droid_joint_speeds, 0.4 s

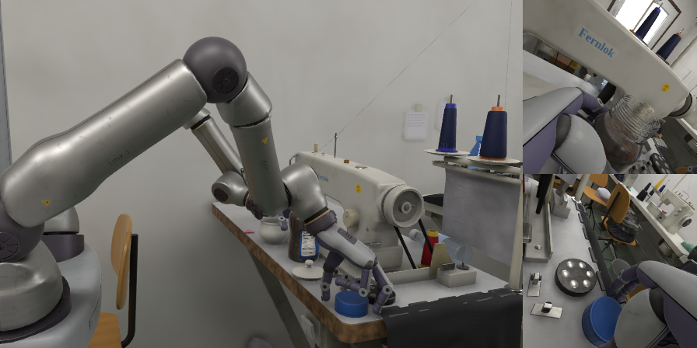R joints -10 49 111 -97 45 134, 605 -179 11, -1 1 -100, 77 -64 -1, 84, tips 17 1 137, 27 102 138, 6 102 138, -11 31 88. L joints 14 51 93 106 43 -79, 622 106 81, 17 -92 -34, -98 -18 2, 103, tips 17 8 136, 28 -111 138, 6 -112 138, -17 -112 134. Camera 183 -905 394, 30 94 -17, 95 -30 2

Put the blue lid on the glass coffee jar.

[0.00, 0.00, 0.00, 0.00, 0.00, 0.00, 0.31, 0.000, 0.014, 0.000, 0.000, -0.019, 0.000, 0.000, -0.019, 0.000, 0.000, 0.000, 0.000, 0.00, 0.00, 0.00, 0.00, 0.00, 0.00, 0.15, 0.001, -0.022, 0.001, -0.001, 0.016, 0.000, 0.000, 0.018, 0.000, 0.002, 0.019, 0.000]
